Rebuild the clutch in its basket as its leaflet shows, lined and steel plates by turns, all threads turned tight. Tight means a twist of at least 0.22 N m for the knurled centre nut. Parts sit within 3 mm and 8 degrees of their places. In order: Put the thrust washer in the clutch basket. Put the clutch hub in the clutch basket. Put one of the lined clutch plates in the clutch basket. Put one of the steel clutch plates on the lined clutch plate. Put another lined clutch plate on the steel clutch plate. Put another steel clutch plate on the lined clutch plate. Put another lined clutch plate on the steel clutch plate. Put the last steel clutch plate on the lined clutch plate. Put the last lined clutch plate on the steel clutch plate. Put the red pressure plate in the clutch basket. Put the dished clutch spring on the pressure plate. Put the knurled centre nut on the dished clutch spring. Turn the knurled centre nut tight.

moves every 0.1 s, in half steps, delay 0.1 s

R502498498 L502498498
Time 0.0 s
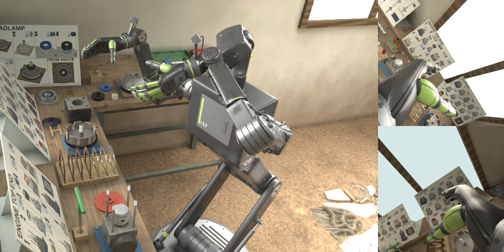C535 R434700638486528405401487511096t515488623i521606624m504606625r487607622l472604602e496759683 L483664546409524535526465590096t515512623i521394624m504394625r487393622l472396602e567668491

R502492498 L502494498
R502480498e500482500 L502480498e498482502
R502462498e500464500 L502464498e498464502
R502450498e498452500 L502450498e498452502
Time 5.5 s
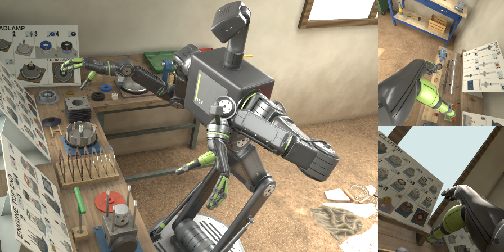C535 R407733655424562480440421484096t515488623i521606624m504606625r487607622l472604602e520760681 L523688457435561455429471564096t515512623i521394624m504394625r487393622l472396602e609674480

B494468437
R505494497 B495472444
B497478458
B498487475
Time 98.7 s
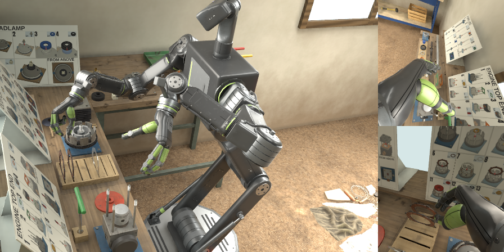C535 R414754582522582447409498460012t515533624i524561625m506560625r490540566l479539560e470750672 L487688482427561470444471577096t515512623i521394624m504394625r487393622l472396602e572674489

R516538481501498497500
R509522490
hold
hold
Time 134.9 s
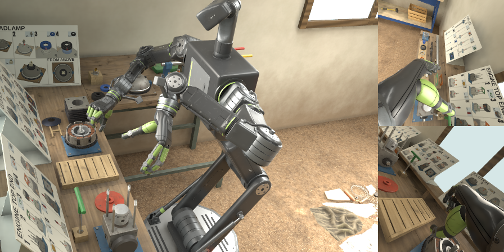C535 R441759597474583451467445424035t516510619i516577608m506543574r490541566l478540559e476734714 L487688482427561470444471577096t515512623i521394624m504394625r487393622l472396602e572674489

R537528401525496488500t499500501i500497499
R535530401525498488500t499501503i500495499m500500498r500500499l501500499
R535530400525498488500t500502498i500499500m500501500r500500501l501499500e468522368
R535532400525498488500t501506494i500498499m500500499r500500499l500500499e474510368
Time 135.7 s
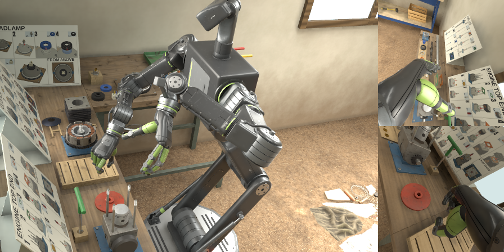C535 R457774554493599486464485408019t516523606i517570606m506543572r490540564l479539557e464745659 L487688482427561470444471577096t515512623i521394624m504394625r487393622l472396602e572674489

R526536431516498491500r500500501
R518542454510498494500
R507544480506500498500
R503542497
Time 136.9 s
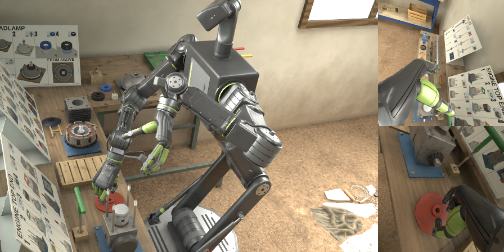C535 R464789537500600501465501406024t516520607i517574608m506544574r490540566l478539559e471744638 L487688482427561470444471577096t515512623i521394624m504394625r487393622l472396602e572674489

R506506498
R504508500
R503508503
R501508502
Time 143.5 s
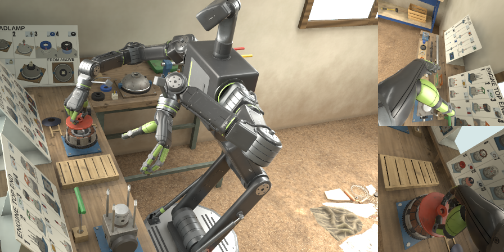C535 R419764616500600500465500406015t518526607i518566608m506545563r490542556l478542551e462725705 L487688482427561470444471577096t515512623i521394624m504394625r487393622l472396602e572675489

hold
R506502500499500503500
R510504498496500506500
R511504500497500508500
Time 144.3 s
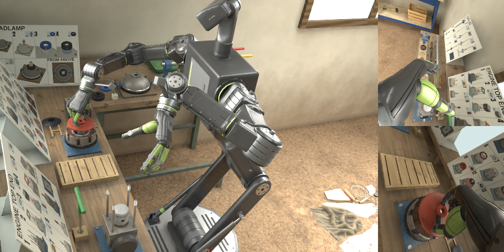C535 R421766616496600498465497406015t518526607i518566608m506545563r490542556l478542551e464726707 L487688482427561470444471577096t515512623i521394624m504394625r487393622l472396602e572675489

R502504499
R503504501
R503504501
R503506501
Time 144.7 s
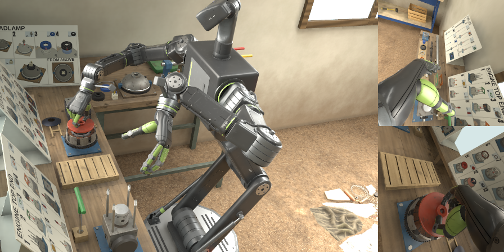C535 R421768616496600498465497406015t518526607i518566608m506545563r490542556l478542551e465726707 L487688482427561470444471577096t515512623i521394624m504394625r487393622l472396602e572675489

R501506502
R501508502
R501508502
R503508501
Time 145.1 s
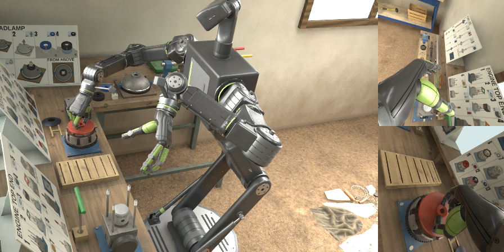C535 R421770616496600498465497406015t518526607i518566608m506545563r490542556l478542551e465727707 L487688482427561470444471577096t515512623i521394624m504394625r487393622l472396602e572675489

R503508501
R501508502
R501508502
R503508501
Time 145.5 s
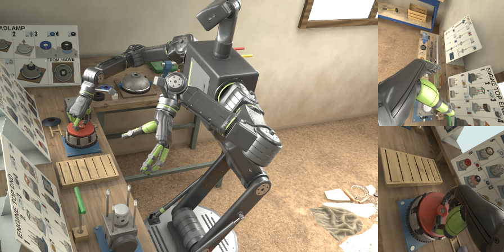C535 R421772616496600498465497406015t518526607i518566608m506545563r490542556l478542551e465728707 L487688482427561470444471577096t515512623i521394624m504394625r487393622l472396602e572675489

R503508501
R503506501
R503504501
R503504501
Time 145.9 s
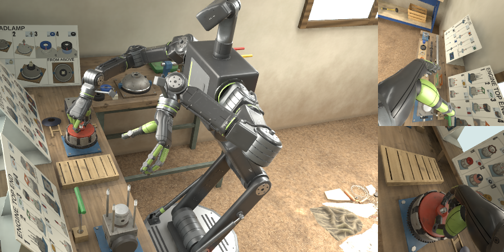C535 R421774616496600498465497406015t518526607i518566608m506545563r490542556l478542551e466729707 L487688482427561470444471577096t515512623i521394624m504394625r487393622l472396602e572675489

R501504502
R501504502
R501504502
R501498502
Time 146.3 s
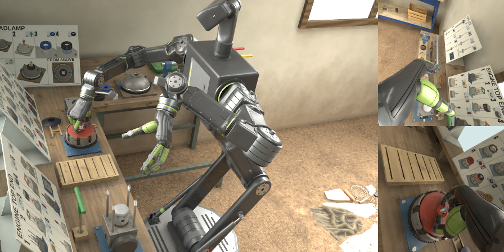C535 R421775616496600498465496406015t518526607i518567608m506545563r490542556l478542551e466729707 L487688482427561470444471577096t515512623i521394624m504394625r487393622l472396602e572675489

hold
hold
hold
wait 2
Rt500507497i501491495r500501500
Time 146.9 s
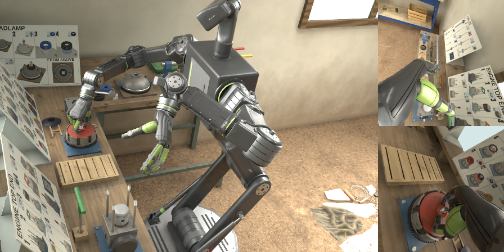C535 R421775616496600498465497406015t518526607i518566608m506545563r490542556l478542551e466729707 L487688482427561470444471577096t515512623i521394624m504394625r487393622l472396602e572675489

Rt500504499i500495498
Rt500499500i500500501r500499500
Rt500497500i500502500r500499500
Rt500495500i500505500
Rt499493499i499508499m500499503r500499502l501498502
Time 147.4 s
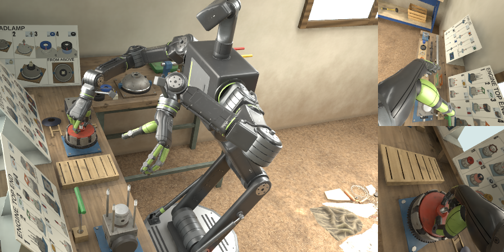C535 R421775616496600498465497406017t518524607i518568608m506545563r490542556l478542551e466729707 L487688482427561470444471577096t515512623i521394624m504394625r487393622l472396602e572675489

Rt499496499i499508499m500499506r500499503l500499503
Rt499498500i499504500m500500507r500499507l501498506
Ri499500500m500500506r500499506l500500504
R502482499m500500503l500499502
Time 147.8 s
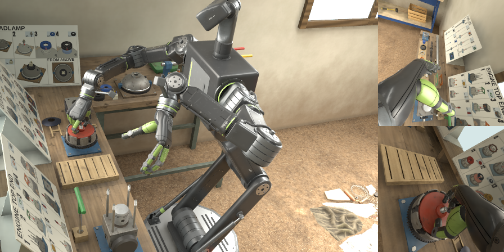C535 R421775616496600498465497406026t517519606i517576608m506544568r490541561l478540555e466729707 L487688482427561470444471577096t515512623i521394624m504394625r487393622l472396602e572675489

R502454499t500501500m500500507r500500504l501499504
R494428500500504500500t500505500i500495500m500500504
R483416505500512500500
R469404508502520499500l500500501
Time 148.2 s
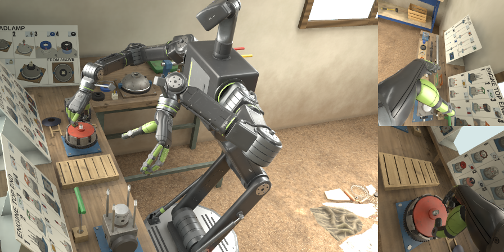C535 R420764616496600498463497407021t516521607i517572608m506544574r490540566l479539559e465726707 L487688482427561470444471577096t515512623i521394624m504394625r487393622l472396602e572675489

R458392513506528498500
R445398518506536498500t500498500
R435420522506544500500t500500499i500497499m500500499r500500499l500500499
R433452527506550498500t500499500i500499500m500499500r500499500l501500500
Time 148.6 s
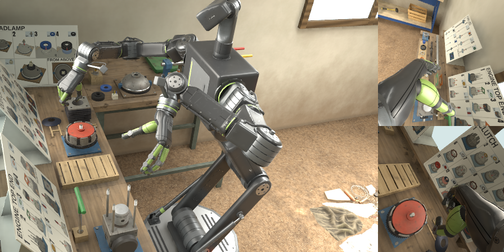C535 R409744619497600502443500418019t516523607i517570608m506544574r490540566l479539560e459719704 L487688482427561470444471577096t515512623i521394624m504394625r487393622l472396602e572675489

R434478533504556498500t500503499i500497499m500500499r500500499l500500499
R438494538504556498500t501501500i500501500m500500501r500500501l500500501
R442500539502556499500
R447498539499556498500
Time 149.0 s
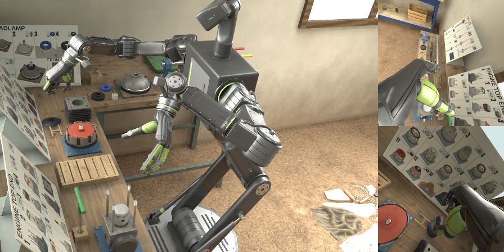C535 R395739626501600505415504448016t517525606i517568607m506544574r490540566l478539559e455716699 L487688482427561470444471577096t515512623i521394624m504394625r487393622l472396602e572675489

R456500540499554498500
R459498543500556500500
R463498543500556500500
R469498541498556501500e492492486
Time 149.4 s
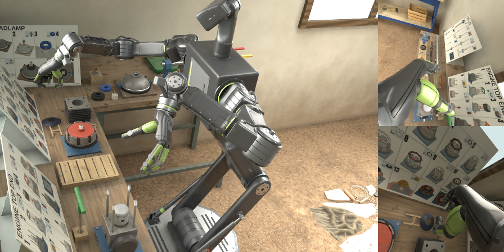C535 R385739635505600502401505487017t517524606i517569607m506544575r490540567l478539560e453715695 L487688482427561470444471577096t515512623i521394624m504394625r487393622l472396602e572675489

R476498542498556501500
R481498542500556500500
R486498540499556498500
R491512541500554500500
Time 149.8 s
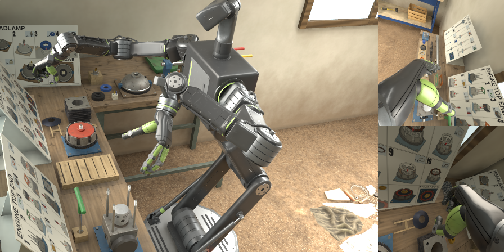C535 R379740643506600498404506529017t517524606i517569607m506544575r490540567l478539560e451714692 L487688482427561470444471577096t515512623i521394624m504394625r487393622l472396602e572675489

R494534539501552502500
R499570535501546502500
R501600530501540502500
R503614524503534501500
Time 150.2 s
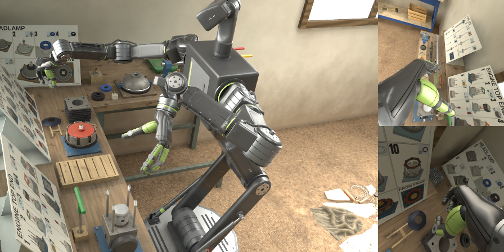C535 R378751651505600495421506561017t517524606i517569607m506544575r490540567l478539560e451717689 L487688482427561470444471577096t515512623i521394624m504394625r487393622l472396602e572675489

R505608522503528501500e512536487
R505592517501522502500e510528487
R505574511501514502500e507524486
R504558505500508500500
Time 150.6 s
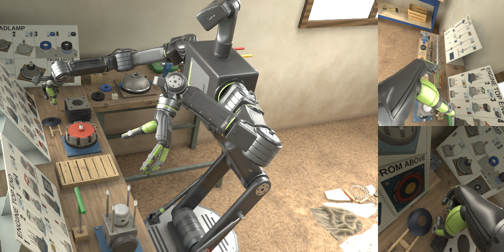C535 R378773654504600495435506576017t517524606i517569607m506544575r490540567l478539560e454725686 L487688482427561470444471578096t515512623i521394624m504394625r487393622l472396602e572675489

R503550503
R501532502
R502512504
R503500501
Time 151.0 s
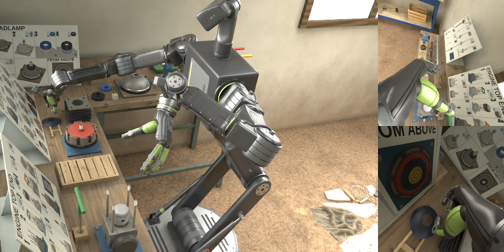C535 R378782655504600495437506577017t517524606i517569607m506544575r490540567l478539560e455729684 L487688482427561470444471577096t515512623i521394624m504394625r487393622l472396602e572675489

hold
hold
R497506499
R494522496
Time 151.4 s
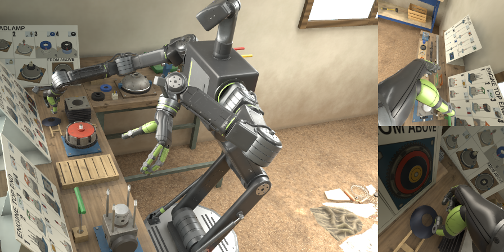C535 R378783655504600495437506577017t517524606i517569607m506544575r490540567l478539560e455729684 L487688482427561470444471577096t515512623i521394624m504394625r487393622l472396602e572675489

R493528494
R497526497
R500516500
hold
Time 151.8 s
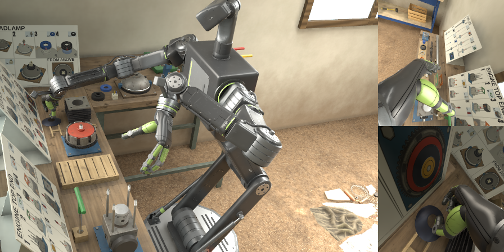C535 R377789654504600495437506577017t517524606i517569607m506544575r490540567l478539560e455730680 L487688482427561470444471577096t515512623i521394624m504394625r487393622l472396602e572675489

hold
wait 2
R503500501
R501506502
R501508502
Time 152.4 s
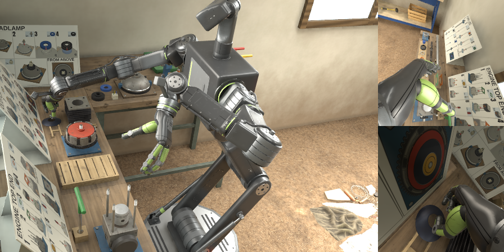C535 R377789654504600495437506577017t517524606i517569607m506544575r490540567l478539560e455731680 L487688482427561470444471577096t515512623i521394624m504394625r487393622l472396602e572675489

R501508502
R501508502
R503510503
R503508501
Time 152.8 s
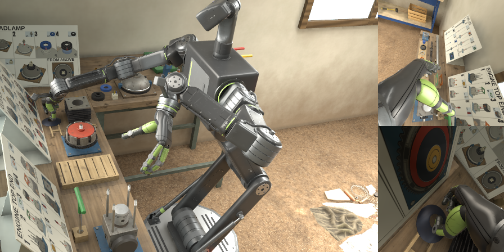C535 R376791654504600495437506577017t517524606i517569607m506544575r490540567l478539560e456732679 L487688482427561470444471577096t515512623i521394624m504394625r487393622l472396602e572675489

R503506501
R501504502
R501504502
R503498501
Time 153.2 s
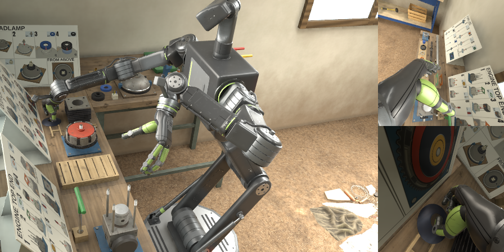C535 R376793654504600495437506577017t517524606i517569607m506544575r490540567l478539560e456732679 L487688482427561470444471577096t515512623i521394624m504394625r487393622l472396602e572675489

hold
hold
Rt499500501
hold
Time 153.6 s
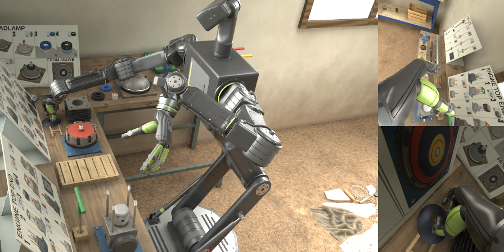C535 R377793654504600495437506577017t517524606i517569607m506544575r490540567l478539560e456732679 L487688482427561470444471577096t515512623i521394624m504394625r487393622l472396602e572675489

hold
Rt500505500i500496501
hold
Ri501495500
Ri501496500
hold
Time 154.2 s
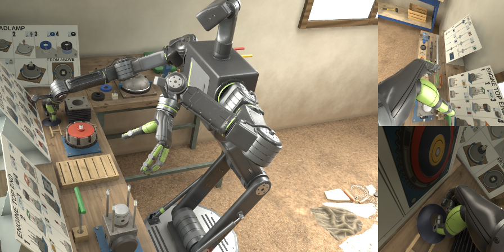C535 R377793654504600495437506577012t517528607i517566608m506544575r490540567l478539560e456732679 L487688482427561470444471577096t515512623i521394624m504394625r487393622l472396602e572675489

Rt501502500i500499500
Rt501500499i500498499m500500499r500500499l501500499
Rt501503498i501495498m500500497r500500497l501500497
R500500500t500503498
R502502499t500499500i500501500m500500499r500500499l500500499
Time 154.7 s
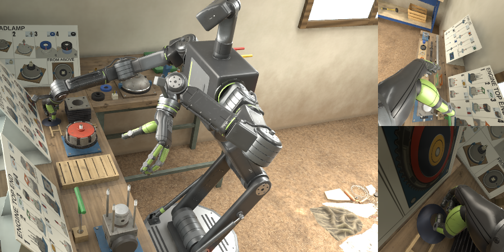C535 R377793654504600495437506577007t518530606i518562607m506544573r490540566l479539559e456732679 L487688482427561470444471577096t515512623i521394624m504394625r487393622l472396602e572675489

Rt500500501i499504501m500500502r500500502l500500502
Rl500500502
R503502501t500499501i500496501
Ri500496500
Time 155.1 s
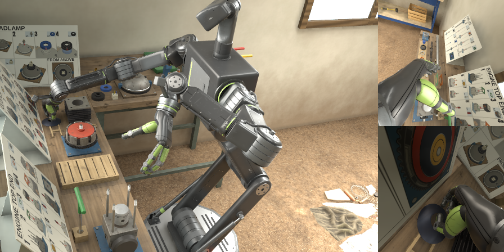C535 R377793654504600495437506577007t518531606i518563607m506544574r490540566l479539559e456732679 L487688482427561470444471577096t515512623i521394624m504394625r487393622l472396602e572675489

Ri500495500
Ri500495500
hold
Ri501495500
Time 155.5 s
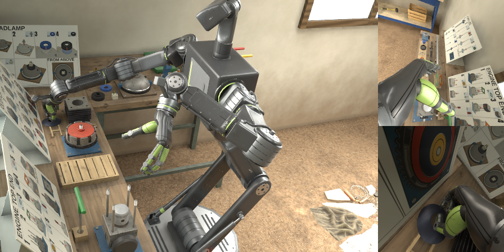C535 R376793654504600495437507577005t518530606i518558608m506543574r490540566l479539559e456732679 L487688482427561470444471577096t515512623i521394624m504394625r487393622l472396602e572675489

hold
Rt500503499i500498498m500500499r500500499
Rt500506498i500496497m500500497r500500497l500500497
Ri500497498l501500497
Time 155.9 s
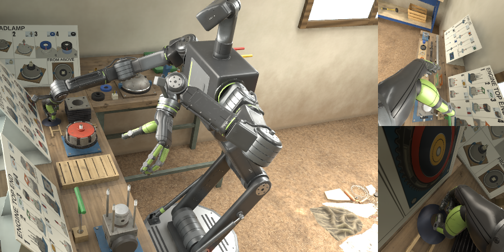C535 R376793654504600495437507577003t518531606i519553608m506544574r490540566l479539559e456732679 L487688482427561470444471577096t515512623i521394624m504394625r487393622l472396602e572675489

Rm500500497r500500497
Rm500500497r500500497l501501498
R502502504t500502500i500498501m500500497l500500498
Rt500502500m500500497r500500497l500500498
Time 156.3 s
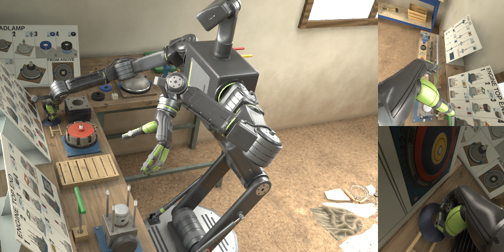C535 R377793653504600495437506577000t518535605i520551605m506544570r490540562l479539556e456732679 L487688482427561470444471577096t515512623i521394624m504394625r487393622l472396602e572675489

Rm500500497r500501498l500501498
hold
hold
Ri500499500m500501499r500501499
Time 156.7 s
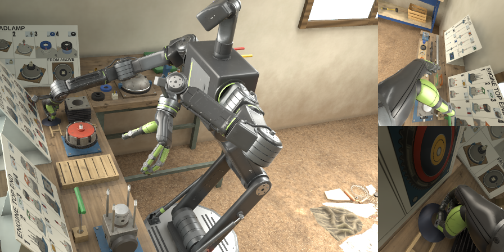C535 R377793654504600495437506577000t517535606i520549606m507544566r490541560l479541553e456732679 L487688482427561470444471577096t515512623i521394624m504394625r487393622l472396602e572675489

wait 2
R502496504
R502490504503500501500
R501482502507500508500t500505498i500497499
R502476499514500514500
R502472499522500517500
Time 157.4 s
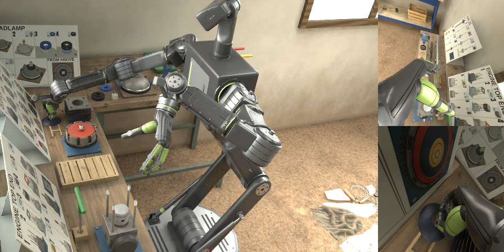C535 R376792654501600497437503577000t517535606i520549606m507545565r490541559l479541553e456732679 L487688482427561470444471578096t515512623i521394624m504394625r487393622l472396602e572675489

R502472499525500520500t501505498r499501499l500500499
R502472499525498520500
R502474499525498520500
R502474499526500522500i501497499
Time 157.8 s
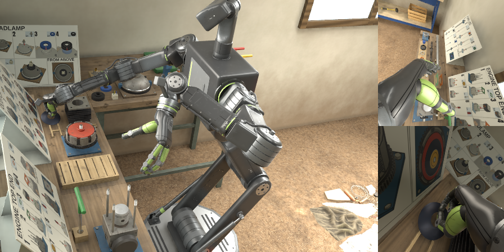C535 R376786654487598515438481576000t517536607i520548606m507545565r490542558l478541553e456733679 L487688482427561470444471577096t515512623i521394624m504394625r487393622l472396602e572675489

R502474499526500522500
R502476499523500519500
R501480502519500516500t501506498
R501488502512500508500
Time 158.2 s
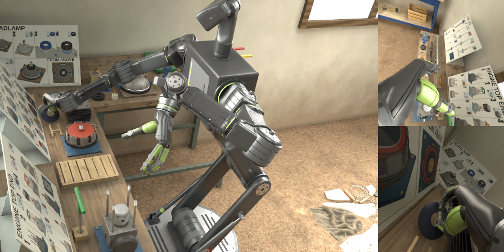C535 R376781655473591532442458570000t518536607i521548606m507545565r490542558l478541553e457734677 L487688482427561470444471577096t515512623i521394624m504394625r487393622l472396602e572675489

Rt500506497
Ri499497498
hold
R503494501
